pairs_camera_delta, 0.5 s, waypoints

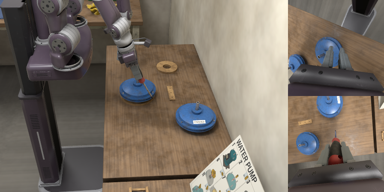R -26 -93 1392, 31 73 60, 9 61 -79, 33. L -121 -194 1720, -11 97 20, -29 -23 93, 19. Base. Camera 1080, 2 -79 -61

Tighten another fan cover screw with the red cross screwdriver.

R: position x=-1 y=+0 z=+0 rotation rx=+0.0 ry=+0.0 rz=-0.1 grip=-31 | L: position x=-10 y=+16 z=-19 rotation rx=+2.1 ry=+47.4 rz=+21.8 | base forward=+0 left=+0 turn_left=+0.0
